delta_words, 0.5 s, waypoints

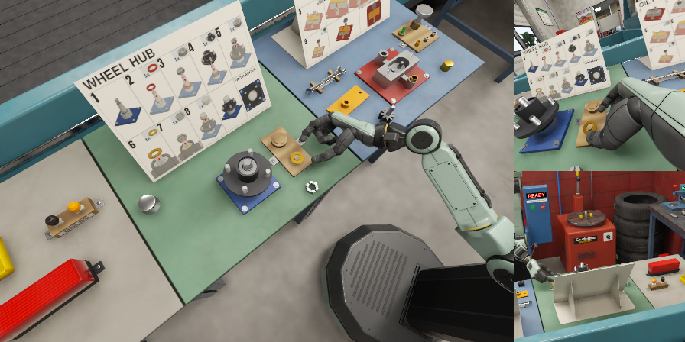R 157 654 351, -74 59 -32, -39 1 92, 31, tips 19 22 149, 19 91 150, 8 52 90, -13 49 80. Camera 709, 1 92 39, 100 -1 0

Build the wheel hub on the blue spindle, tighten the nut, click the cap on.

R left 17 down 17 near 7 tipaway 0 close 2t500502500i500498500m500500500r500500500
